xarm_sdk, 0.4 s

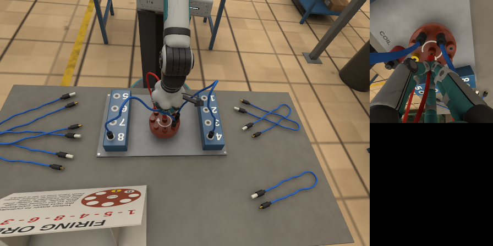R 632 53 953, -11 -8 -99, 33 -94 4, 3, tips 0 -10 146, 7 -3 150, 3 7 151, -8 8 146, -13 -5 147. Base. Camera 1055 63 1537, -54 9 -84, -2 99 12
arm.set_servo_cartesian([631.8, 52.7, 953.5, 177.6, 7.7, 19.1])
arm.set_gripper_position(17)
arm.move_thumb(0.0, -10.0, 145.8)
arm.move_index(6.5, -2.7, 150.0)
arm.move_middle(2.7, 6.8, 150.6)
arm.move_ring(-7.7, 8.3, 145.9)
arm.move_little(-13.1, -5.5, 147.2)
base.move(0.0, 0.0, 0.0)

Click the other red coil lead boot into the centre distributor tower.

arm.set_servo_cartesian([631.8, 51.9, 952.0, 177.6, 7.8, 19.1])
arm.set_gripper_position(0)
arm.move_thumb(0.0, -1.3, 140.8)
arm.move_index(-13.5, 4.3, 137.0)
arm.move_middle(-9.2, -12.4, 138.1)
arm.move_ring(0.8, -1.2, 137.4)
arm.move_little(3.9, 1.5, 136.2)
base.move(0.2, -0.1, 0.0)
